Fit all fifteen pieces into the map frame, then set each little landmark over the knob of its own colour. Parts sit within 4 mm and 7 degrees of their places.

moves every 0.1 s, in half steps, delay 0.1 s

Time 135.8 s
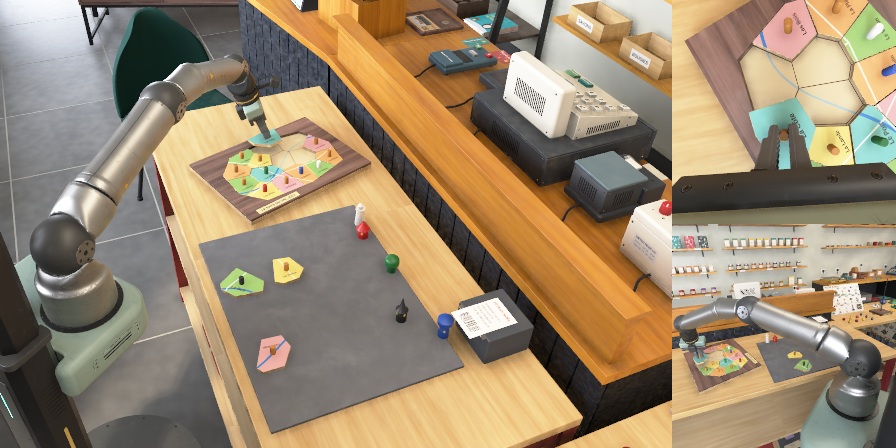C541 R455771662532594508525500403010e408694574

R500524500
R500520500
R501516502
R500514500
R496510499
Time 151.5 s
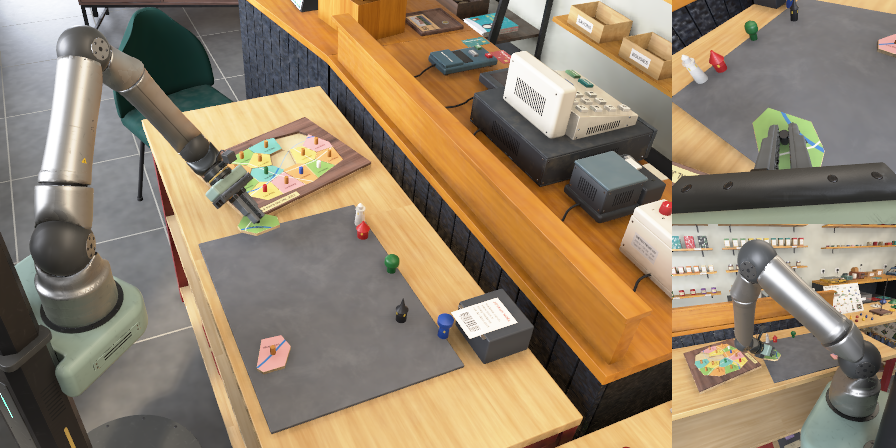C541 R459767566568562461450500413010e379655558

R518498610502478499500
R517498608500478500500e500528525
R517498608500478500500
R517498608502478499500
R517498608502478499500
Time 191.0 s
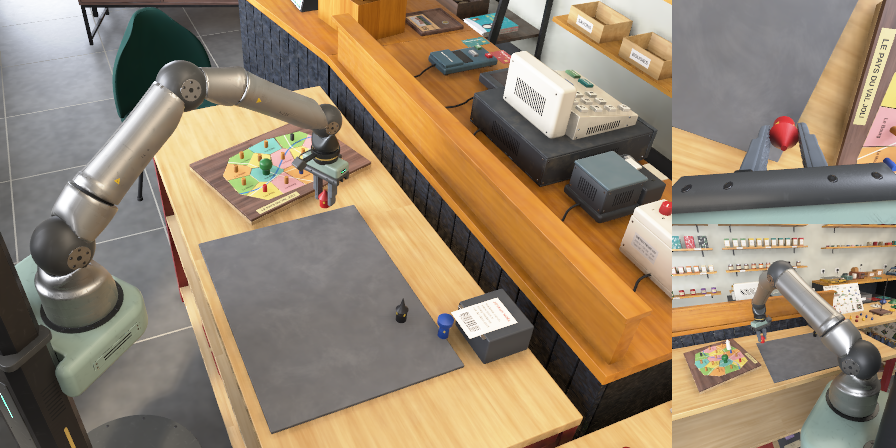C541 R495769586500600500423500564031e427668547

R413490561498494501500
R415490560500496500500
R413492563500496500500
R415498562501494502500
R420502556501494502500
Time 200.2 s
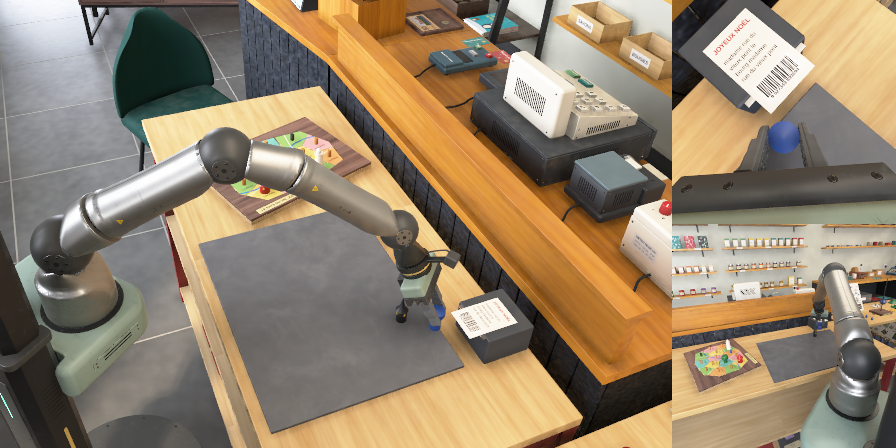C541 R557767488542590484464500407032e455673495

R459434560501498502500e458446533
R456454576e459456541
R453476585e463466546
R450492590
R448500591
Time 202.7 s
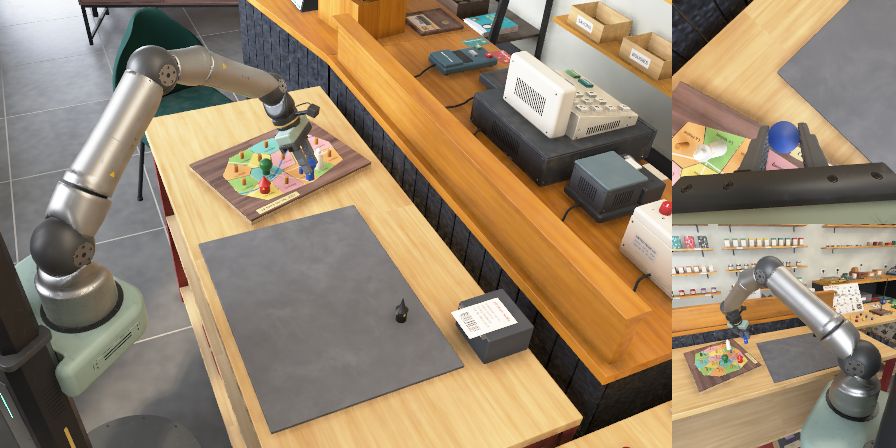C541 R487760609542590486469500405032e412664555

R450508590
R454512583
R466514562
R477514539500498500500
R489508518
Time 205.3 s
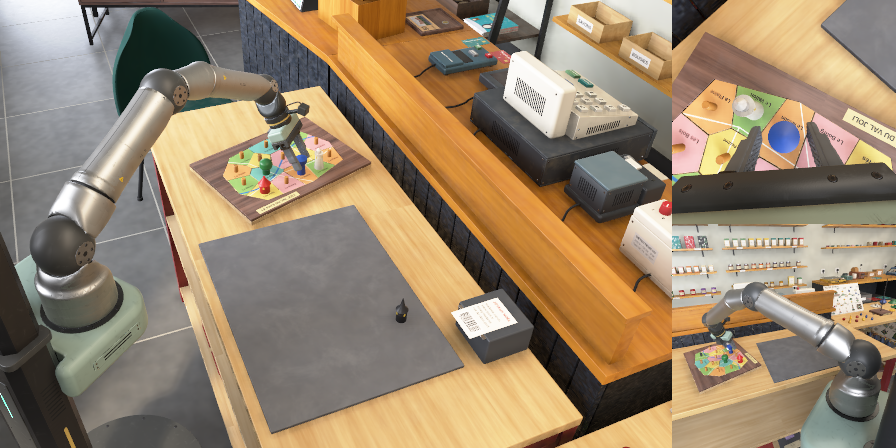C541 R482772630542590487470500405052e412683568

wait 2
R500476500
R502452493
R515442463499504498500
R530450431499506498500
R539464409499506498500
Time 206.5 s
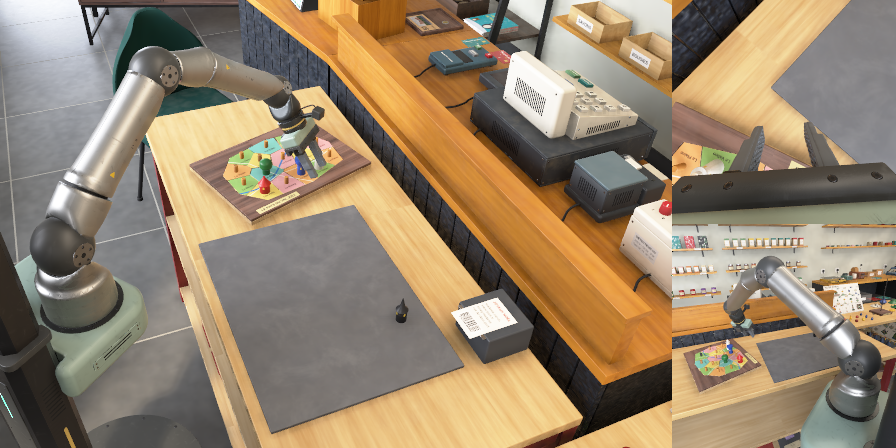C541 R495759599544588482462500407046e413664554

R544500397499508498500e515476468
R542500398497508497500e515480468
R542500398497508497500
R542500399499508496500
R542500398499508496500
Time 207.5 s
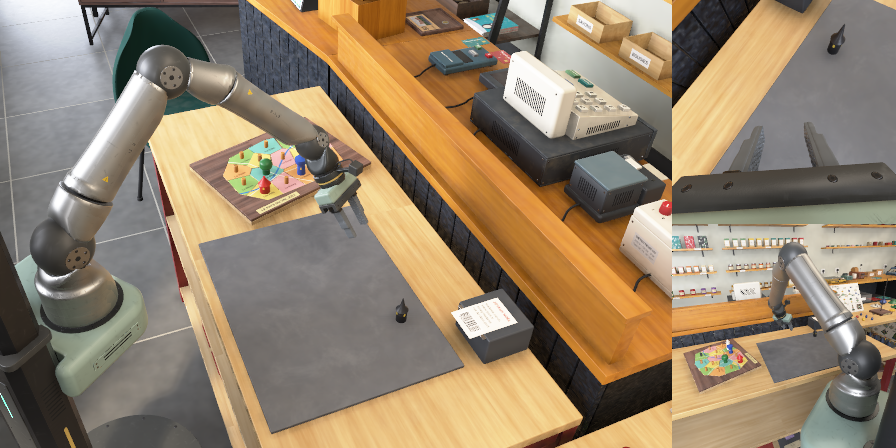C541 R519759542546585473449500414046e423655535

R542500399497508497500
R542502398499508498500
R541504400499508498500
R539508407499508496500
R530516431497506497500
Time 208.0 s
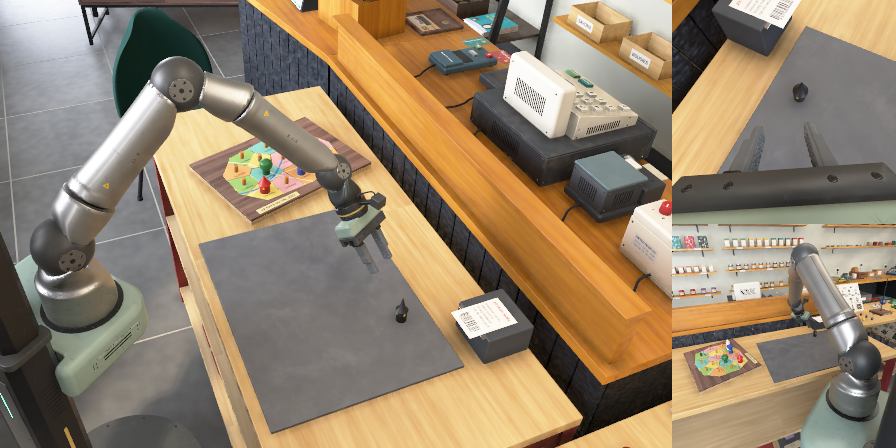C541 R530759514546583468442500418046e432656525

R517518456
R509512482
R503504497
hold
hold
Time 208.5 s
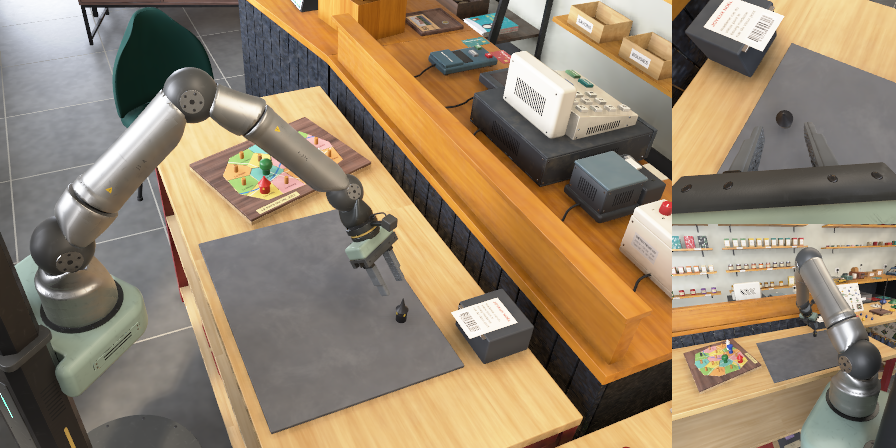C541 R535763503546582466440500420046e437659522

R511514490
R523532482
R527554479
R525562481
R518554485
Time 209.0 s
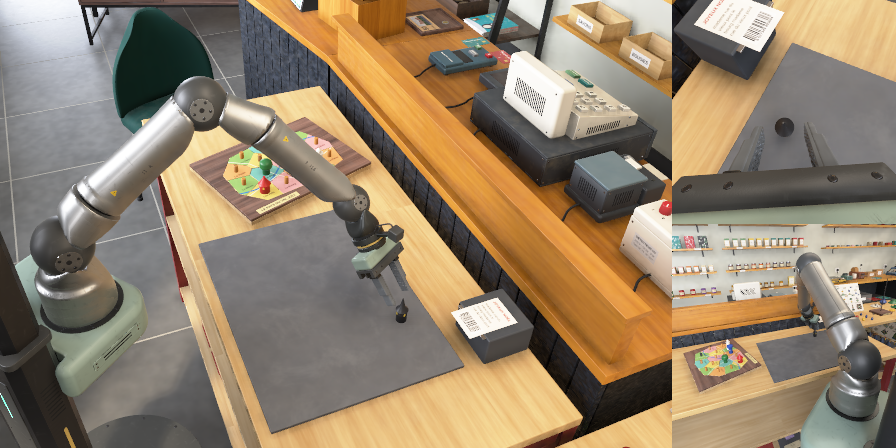C541 R539769500546582466440500420046e442664522

R510538492
R503518497
R502506499
hold
R500500500500500500460
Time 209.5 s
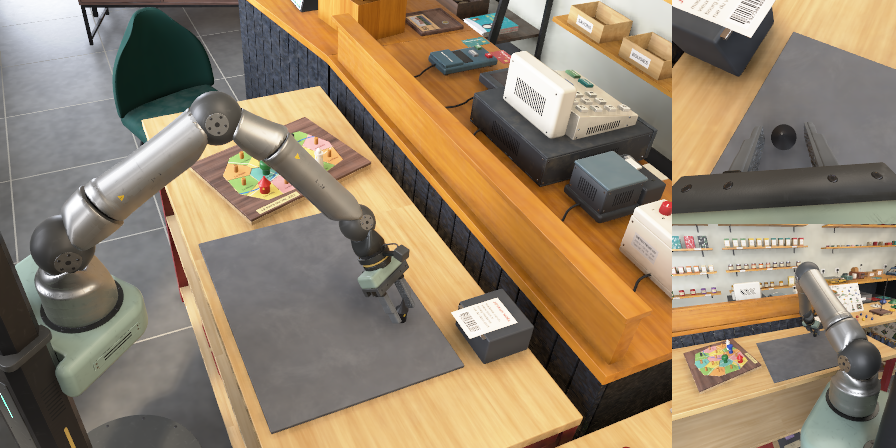C541 R542778498546582466440500420046e447671522

R500500500500500500460
R500498500500500500462
hold
R500500500
hold
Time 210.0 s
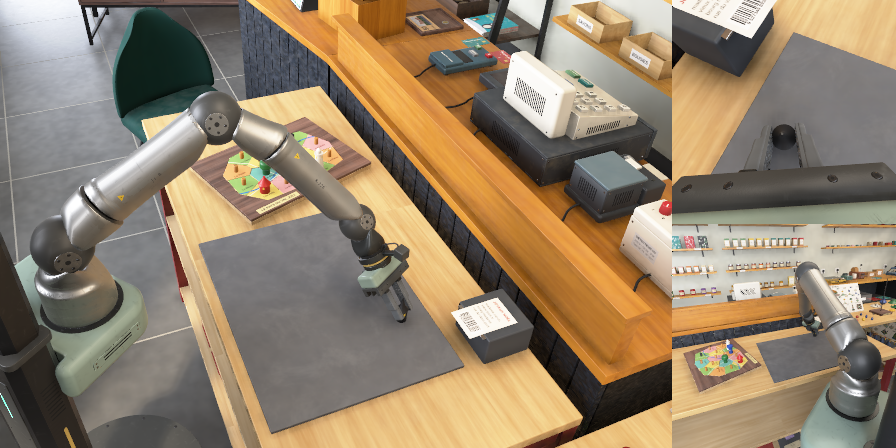C541 R542778498546582466440500420025e447671522

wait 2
R498478507
R493456517500496500500e476470504
R478452547500488500500
R467462578500482500500
R462474595500480500500
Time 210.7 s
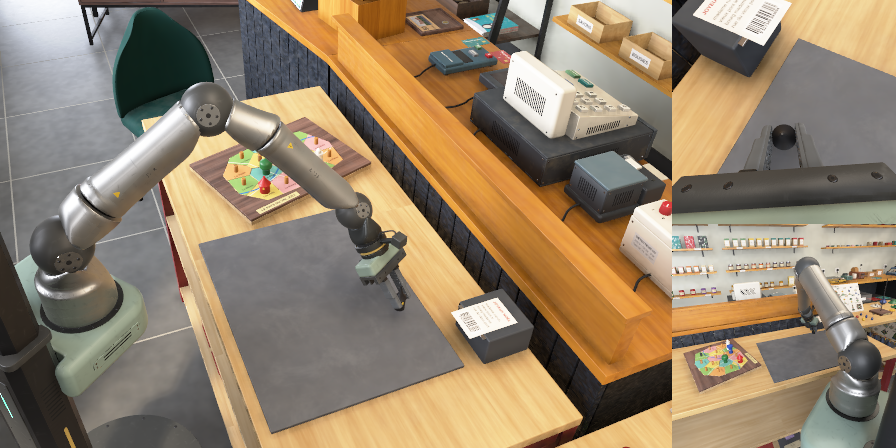C541 R539771503547582468444500417025e442665523

R459486600500478500500
R458492602500476500500
R458492602500476500500
R458492601501478502500
R458490601501478502500
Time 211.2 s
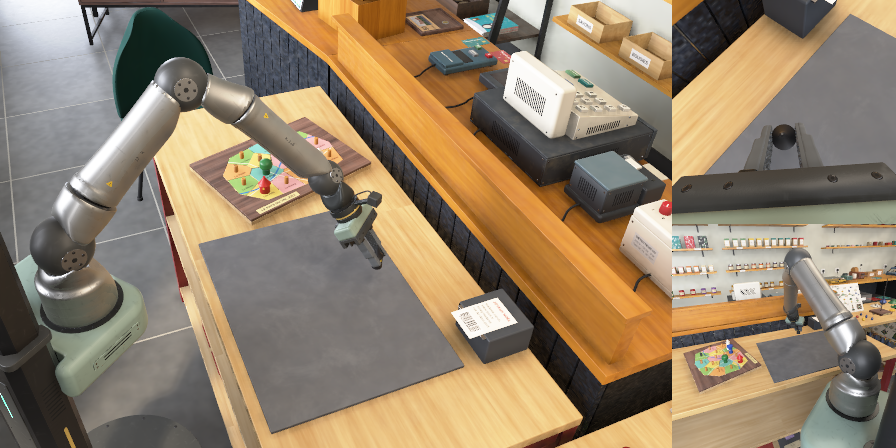C541 R528766531554582479463500407025e430659533

R456492601500476500500
R458492601500476500500
R458490602500476500500
R458490601500476500500
R456492603500476500500
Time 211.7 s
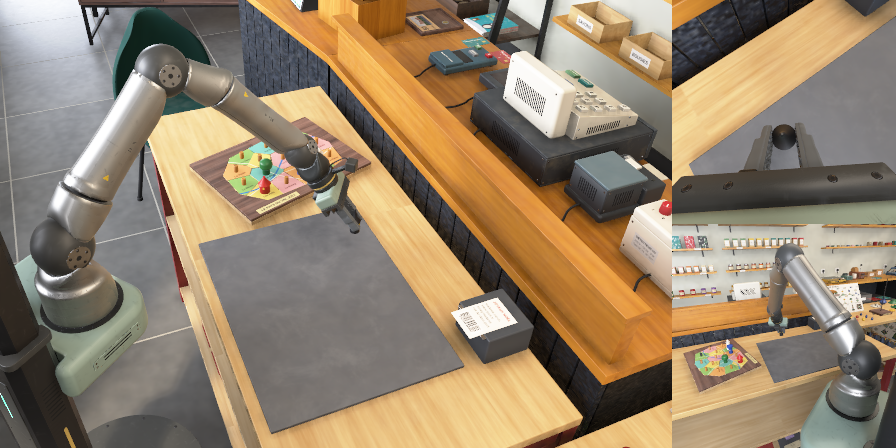C541 R516764559557582491485500401025e420655540

R458492602500478500500
R456492601500478500500
R456492601500476500500e477504520
R456492601502476499500e482506521
R456492601503476501500e485506520
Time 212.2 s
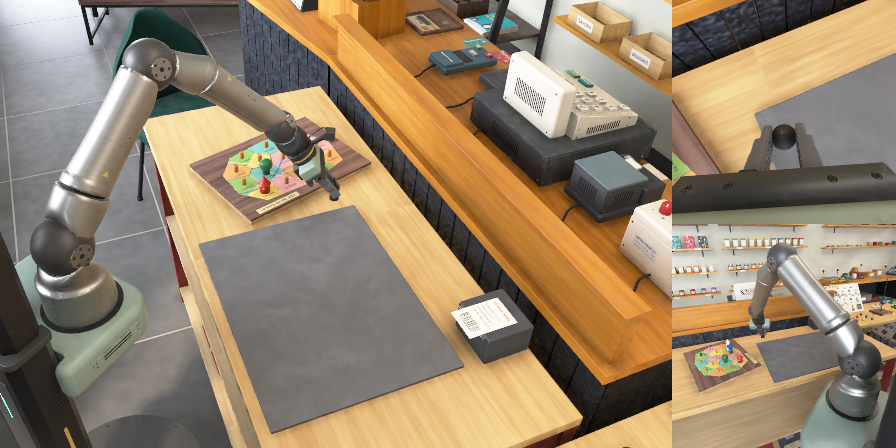C541 R504761587557582504507499400025e413656545

R458490601501476502500e489510518
R456492601500476500500e493514517
R456492601500476500500
R456490601500476500500
R456490603502478499500
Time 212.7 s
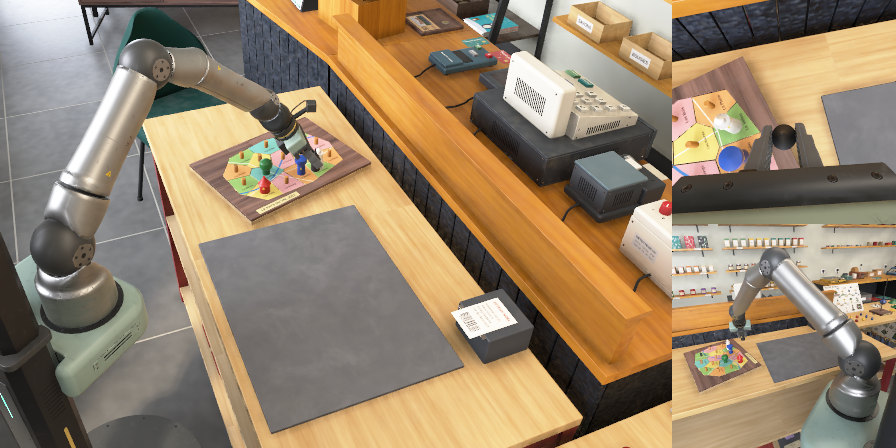C541 R491759616555582517530500405025e411659550

R454490604502478499500
R456492601500476500500
R455492599500476500500
R455492599502476499500
R455498599502476499500
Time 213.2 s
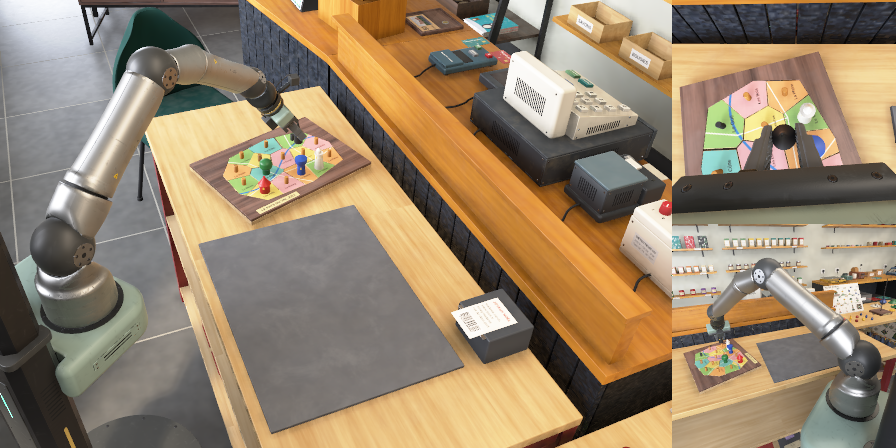C541 R479757644550582528550499413025e411667557

R461520591500478500500
R465542579500482500500
R475548552502488499500
R487542525502494499500
R497524509
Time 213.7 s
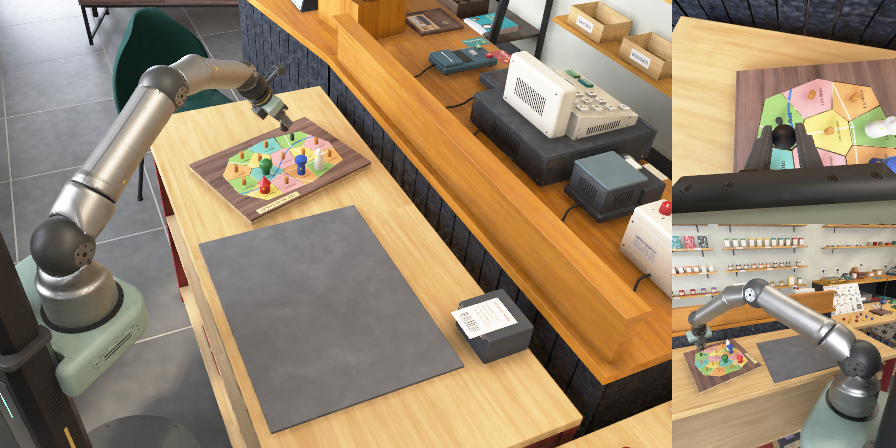C541 R469763667544582537565499424025e412682567

hold
hold
hold
R515504512504500494500
R529510524509500491500
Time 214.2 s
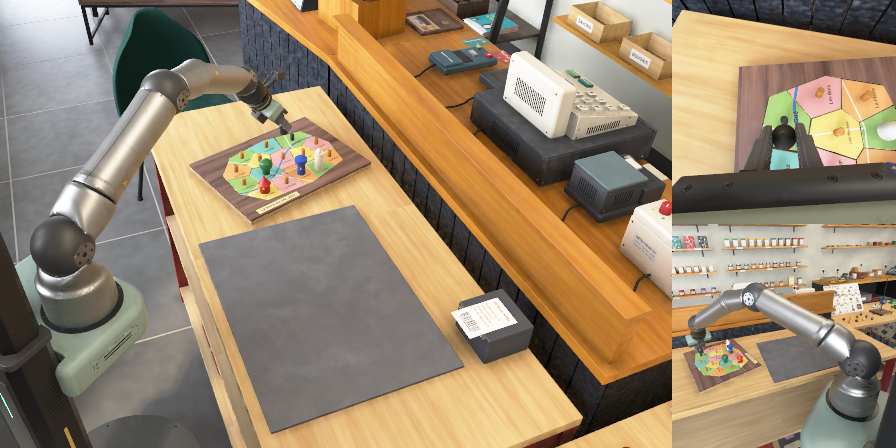C541 R469766668544581538566500424025e412684568

R527518525509500491500
R520522516506500492500
R510518511
R504516505
R502520499
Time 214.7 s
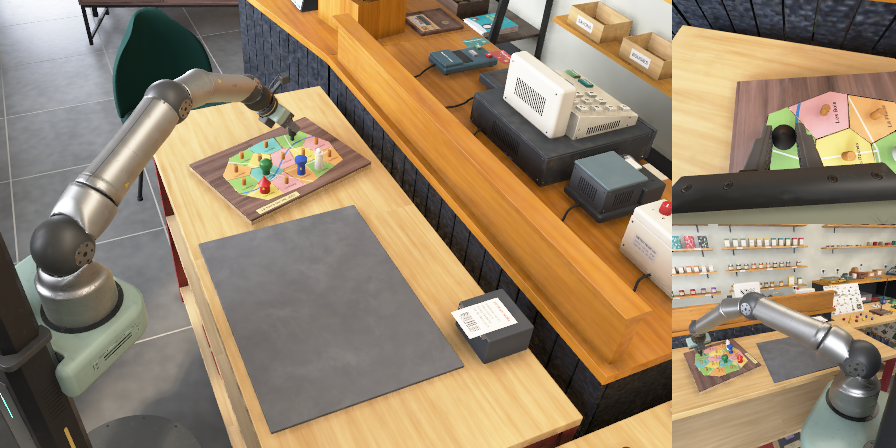C541 R474771673549576542565499424025e412692571

R502528499
R503526501
R500512500502500499500
R500510500
hold
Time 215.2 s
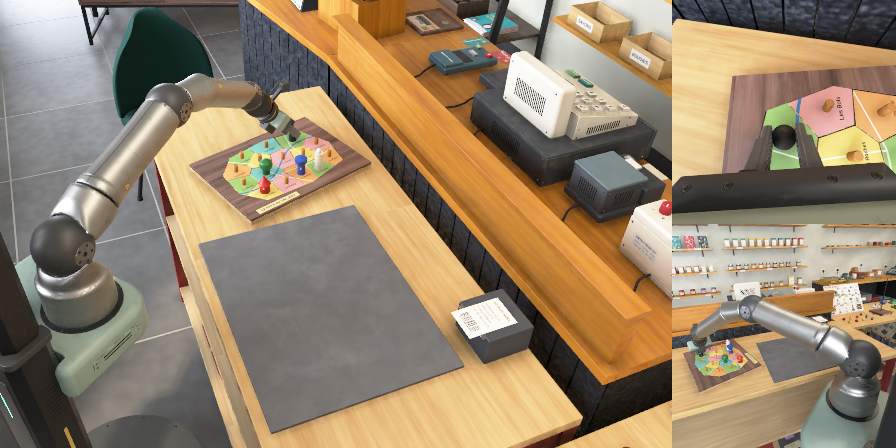C541 R474775673549576543566500424025e412694572

hold
R500506500498500501521
hold
hold
hold
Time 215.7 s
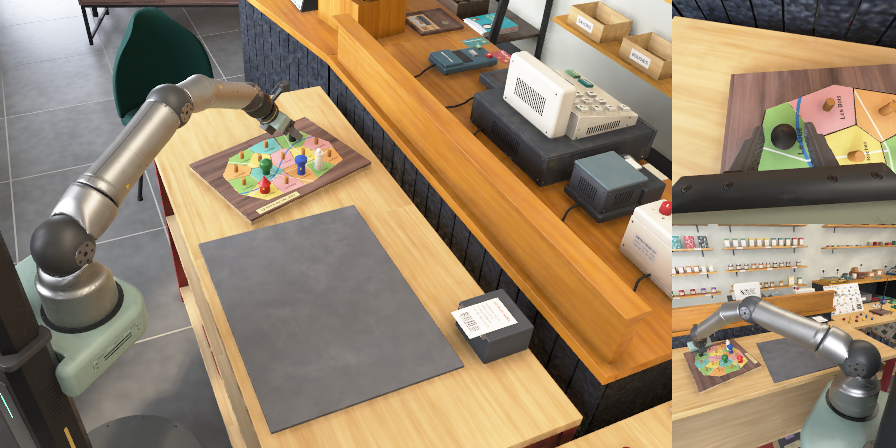C541 R474776673549576542566499424046e412695572

hold
hold
R498478501
R497454499
R496432489
R492422477499504503500
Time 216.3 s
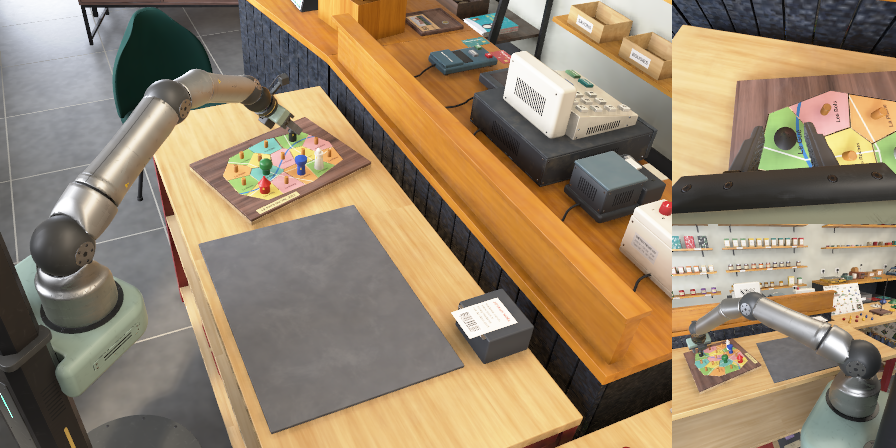C541 R474769673549576542566499425046e412692571

R479432450497508505500
R467454425494512506500
R460464412492514509500
R457468409492516509540
R459470408492516509540e461424454
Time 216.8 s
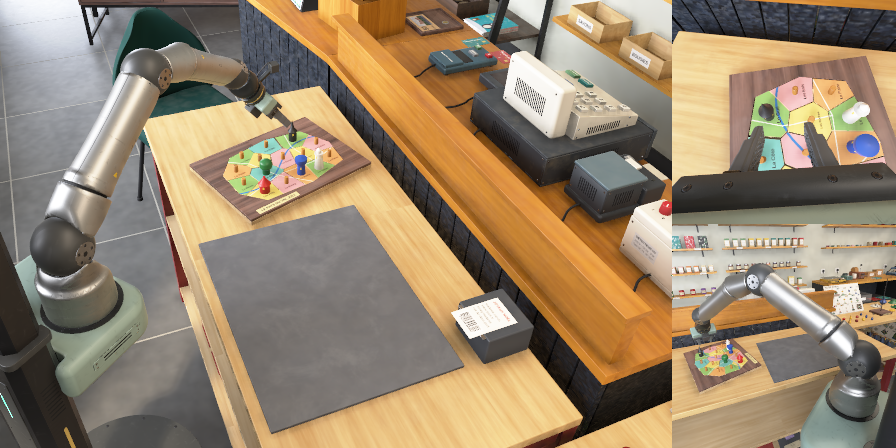C541 R466754655549580535558500419046e406669562

R457472409493514511540e465430453
R459474408493514511523e472436446
R456474407493516511500
R457474409493516511500
R459472408493516511500
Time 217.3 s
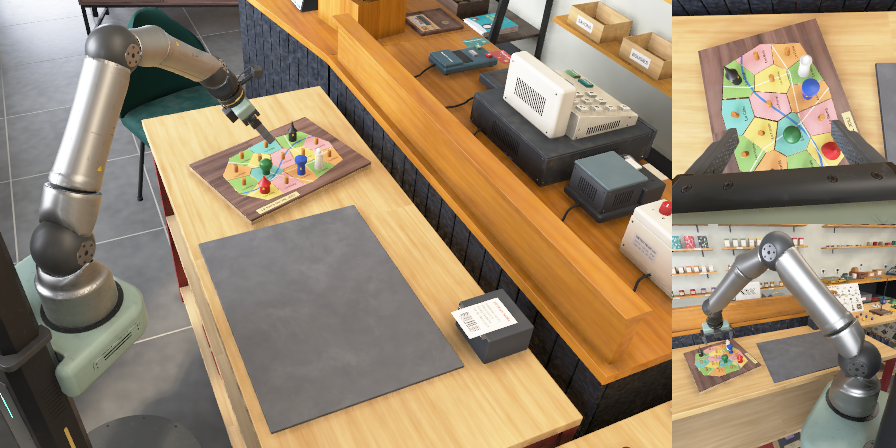C541 R454746629545586524546500411109e397650547

R457472409493516511500
R457472409493514511500
R457474409495514510500
R456476407495516510500
R458486411496516512500
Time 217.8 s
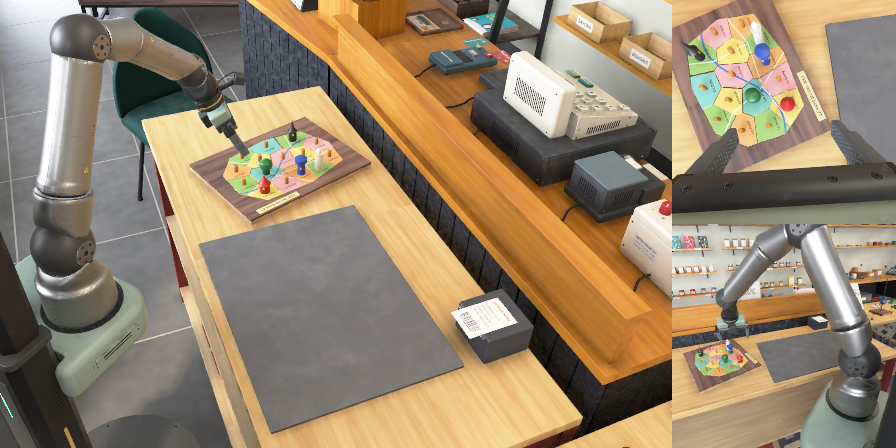C541 R443739604540591514533500406109e390637529

R460500416496514512500
R471512438496510508500
R482518464497508505500
R492514484
hold
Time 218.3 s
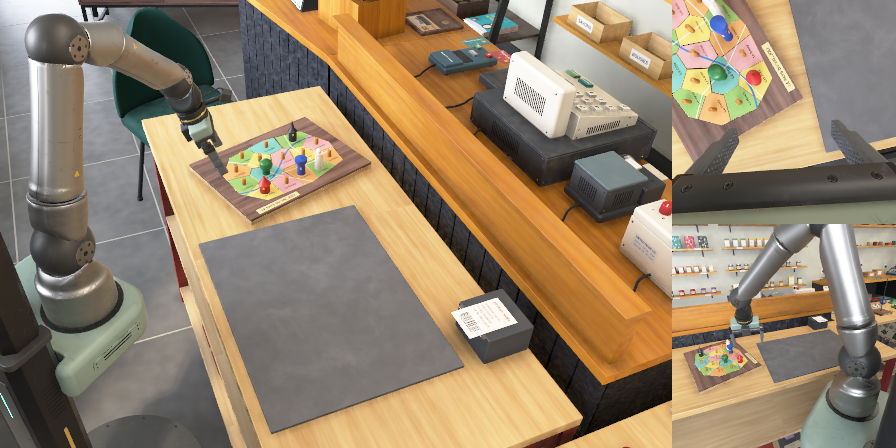C541 R435740587534594508523500403109e385631516

hold
hold
hold
hold
hold
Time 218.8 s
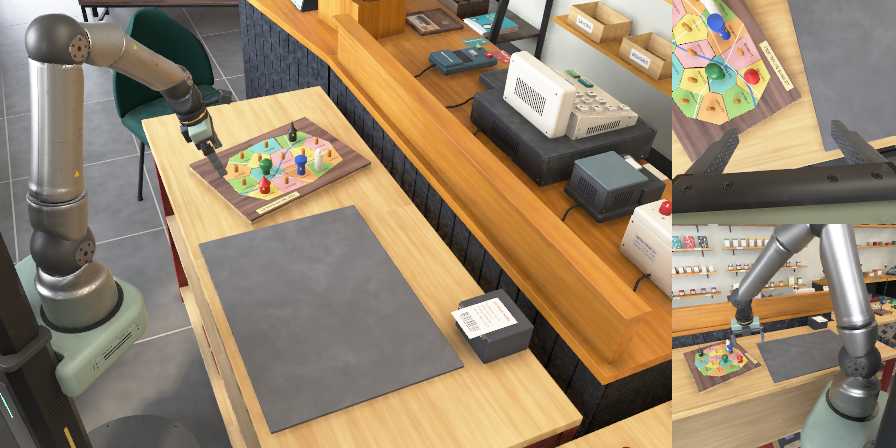C541 R435740587534594508523500403109e385631516

hold
hold
hold
hold
hold
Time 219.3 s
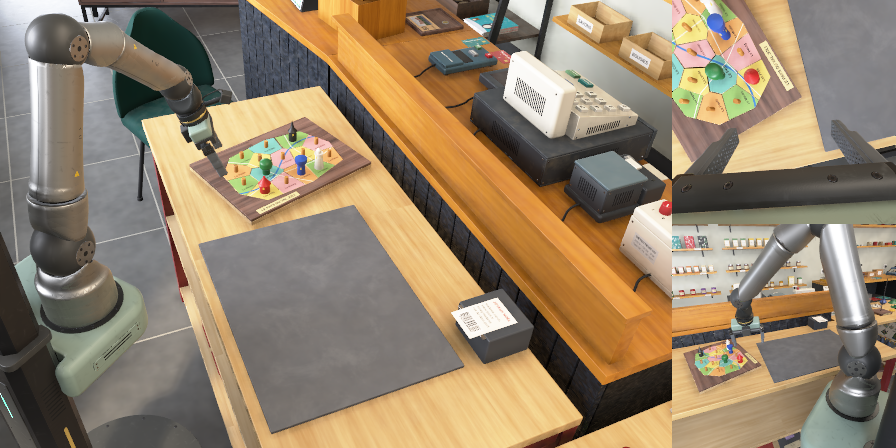C541 R435740587534594508523500403109e385631516

done
